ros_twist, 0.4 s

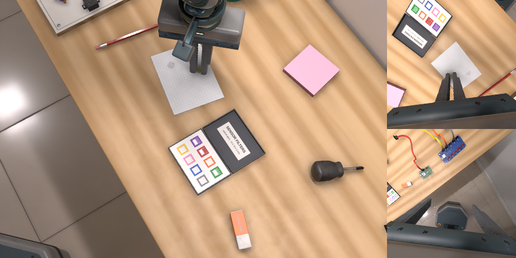R 595 94 1041, 0 0 -100, 0 -100 0, 128. L 471 649 835, 0 0 -100, -100 -5 0, 9. Camera 540 273 1561, -7 33 -94, 97 23 1

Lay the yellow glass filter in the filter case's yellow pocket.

right_twist: {linear: {x: 0.001, y: 0.001, z: 0.000}, angular: {x: 0.00, y: 0.00, z: 0.00}}
right_gripper: {position: 0.128}
left_twist: {linear: {x: 0.003, y: -0.082, z: 0.048}, angular: {x: -0.01, y: -0.01, z: 0.52}}
left_gripper: {position: 0.007}
